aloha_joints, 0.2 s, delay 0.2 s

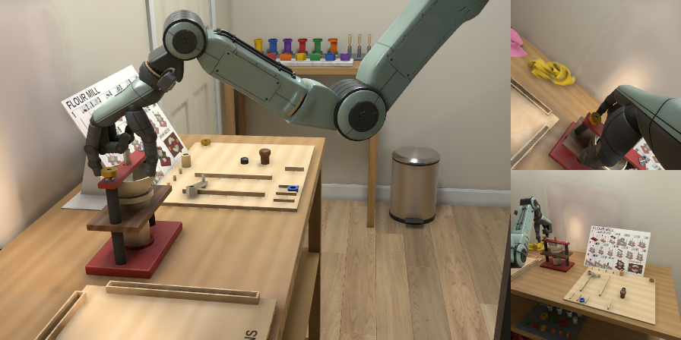R joints -64 35 89 -11 -88 15, 402 614 213, 0 0 -100, 70 71 0, 50, tips 19 9 149, 19 104 150, 8 53 89, -13 49 80. Torso joints 741. Base. Camera -524 1048 582, 73 -58 -36, -63 -77 -3
[-1.116, 0.607, 1.555, -0.192, -1.536, 0.267, 0.44, 0.019, 0.009, 0.149, 0.019, 0.104, 0.150, 0.008, 0.053, 0.089, -0.013, 0.049, 0.080, 0.741, 0.000, 0.000, 0.000]

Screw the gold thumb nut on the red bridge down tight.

[-1.132, 0.533, 1.687, -0.201, -1.599, 0.268, 0.44, 0.019, 0.009, 0.149, 0.020, 0.102, 0.150, 0.008, 0.053, 0.089, -0.013, 0.049, 0.079, 0.741, 0.000, 0.000, 0.000]
